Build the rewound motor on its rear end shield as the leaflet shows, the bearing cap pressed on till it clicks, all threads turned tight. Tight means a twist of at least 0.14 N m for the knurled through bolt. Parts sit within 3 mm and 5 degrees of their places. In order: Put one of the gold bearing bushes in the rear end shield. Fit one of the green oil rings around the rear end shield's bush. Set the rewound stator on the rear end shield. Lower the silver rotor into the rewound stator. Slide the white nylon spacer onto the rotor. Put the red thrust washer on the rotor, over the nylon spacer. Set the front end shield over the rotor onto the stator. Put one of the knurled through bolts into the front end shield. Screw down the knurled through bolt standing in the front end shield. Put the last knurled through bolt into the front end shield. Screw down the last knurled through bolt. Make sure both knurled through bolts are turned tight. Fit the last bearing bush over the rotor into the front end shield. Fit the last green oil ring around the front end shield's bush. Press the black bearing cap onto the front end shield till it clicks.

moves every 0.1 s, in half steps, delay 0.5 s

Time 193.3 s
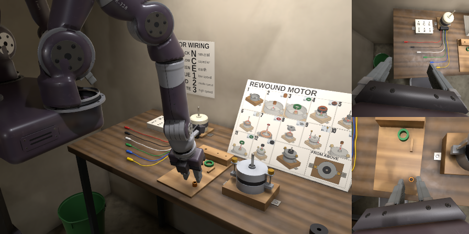C522 R515635448517591537591500458021e491515421 L411574537538587533565500424094e382460492

R500500500e509500505
Re510498506
hold
hold
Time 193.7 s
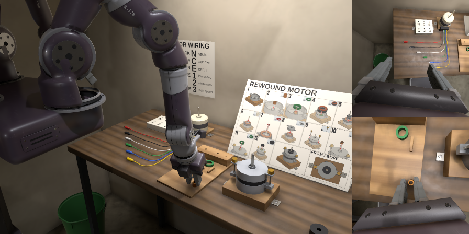C522 R516639450517591537591500459021e493518422 L411574538538587533565500424094e382460492

R498498499500500500479
hold
hold
hold
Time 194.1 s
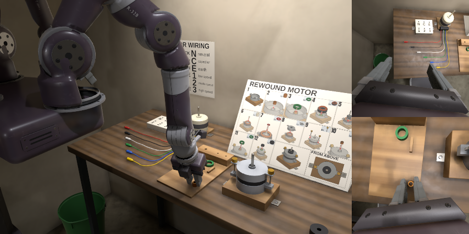C522 R516639450517591537591500459021e495519423 L411574538538587533565500424094e382460492

hold
hold
R507476495500502500500
R521452492500506500500
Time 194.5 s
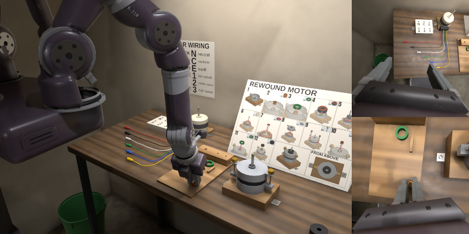C522 R516639450517591537591500459014e495519423 L411574538538587533565500424094e382460492

R544434486500512500500
R565426480500518500500
R579426476500520500500 Le498504496
R583426475500522500500
R583428475500522500500
R585430473500522500500
